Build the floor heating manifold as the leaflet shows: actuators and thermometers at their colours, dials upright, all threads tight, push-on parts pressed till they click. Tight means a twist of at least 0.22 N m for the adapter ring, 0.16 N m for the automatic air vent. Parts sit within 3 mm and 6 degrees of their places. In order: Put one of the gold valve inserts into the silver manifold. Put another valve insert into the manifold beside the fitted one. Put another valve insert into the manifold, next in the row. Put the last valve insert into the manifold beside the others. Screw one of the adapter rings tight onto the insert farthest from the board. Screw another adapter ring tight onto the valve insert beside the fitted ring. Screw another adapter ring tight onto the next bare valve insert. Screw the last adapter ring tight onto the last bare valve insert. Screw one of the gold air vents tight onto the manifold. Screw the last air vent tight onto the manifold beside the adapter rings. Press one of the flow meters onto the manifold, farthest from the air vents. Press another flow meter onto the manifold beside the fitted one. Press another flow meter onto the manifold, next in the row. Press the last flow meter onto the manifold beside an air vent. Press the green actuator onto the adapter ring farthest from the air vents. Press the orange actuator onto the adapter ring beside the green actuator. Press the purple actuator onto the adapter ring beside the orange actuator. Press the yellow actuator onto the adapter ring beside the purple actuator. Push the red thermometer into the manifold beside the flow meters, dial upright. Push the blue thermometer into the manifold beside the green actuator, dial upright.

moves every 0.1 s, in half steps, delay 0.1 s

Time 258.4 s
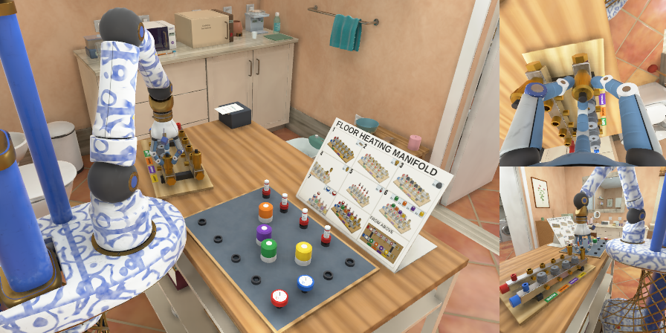C531 R432670539500600500406500533029t500477647i520511647m481511647e428551480

R500502500500524500500t500509496i490494495m509495495
R500502500500566500500t500514494i485491492m514492492
R500502500500594500500t500511496i487493494m511493494
R500500500498604501500
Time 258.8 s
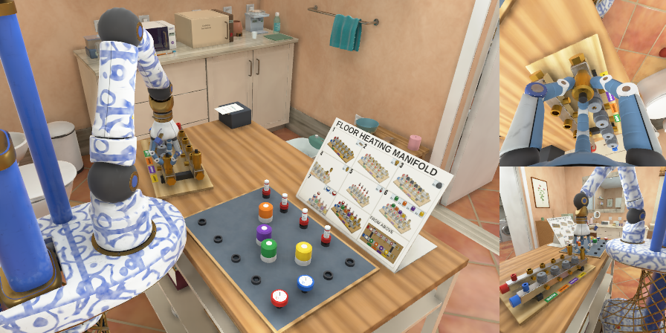C531 R432670539500600500420500560026t500478646i519510646m483511646e427551480

R500500500498606501500t500512495i485493493m512491493
R498502501500606500500t500513494i484492492m514490492
R498502501500606500500t500514494i483491492e475500503
R498500501500606500500
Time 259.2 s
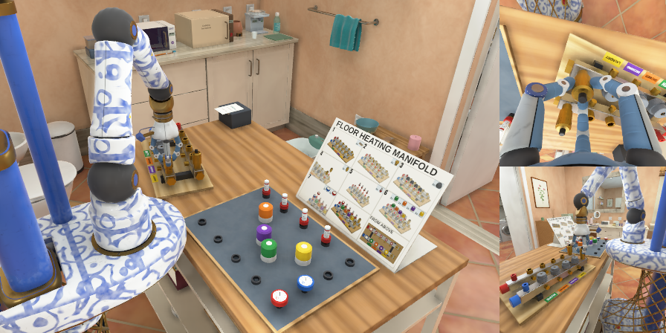C531 R432670539500600500485500599026t500478646i518510646m483510646e423551481

R498500501500606500500i484491492m515490492
R498502501500606500500
R498502501498606501500
R498502501498604501500
